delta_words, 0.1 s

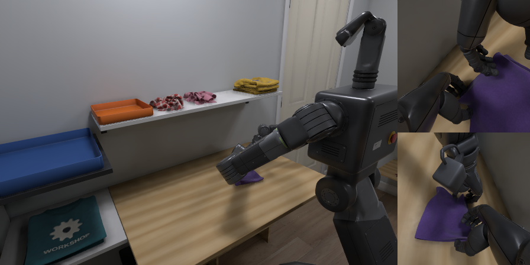R 279 659 1168, 14 99 -8, -99 14 1, 44, tips 15 17 124, 21 76 125, 4 76 125, -12 77 121, -28 79 109. L 157 697 1133, -5 100 -1, 37 1 -93, 45, tips 14 -17 124, 21 -77 125, 4 -77 125, -13 -73 122, -27 -75 109. Base. Camera 1493, -2 35 94, 100 5 0

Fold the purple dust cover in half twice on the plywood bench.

R right 0 close 1t500500500m500500500l500500500 L left 1 down 3 away 1 tipaway 0 open 11t500505500i500495500m500495500r500489500l500492500 B500500500
